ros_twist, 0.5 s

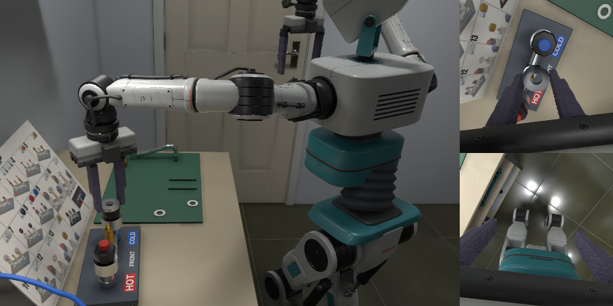R 302 40 362, 0 0 -100, 0 -100 0, 128. L 83 735 167, 0 -1 -100, 15 -99 1, 43. Base. Camera -692 910 685, 76 -48 -45, -51 -86 6

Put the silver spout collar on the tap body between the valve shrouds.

right_twist: {linear: {x: 0.000, y: 0.000, z: 0.000}, angular: {x: 0.00, y: 0.00, z: 0.00}}
right_gripper: {position: 0.128}
left_twist: {linear: {x: -0.040, y: 0.020, z: -0.036}, angular: {x: 0.00, y: 0.00, z: 0.01}}
left_gripper: {position: 0.037}
cmd_vel: {linear: {x: 0.000, y: 0.000}, angular: {z: 0.000}}
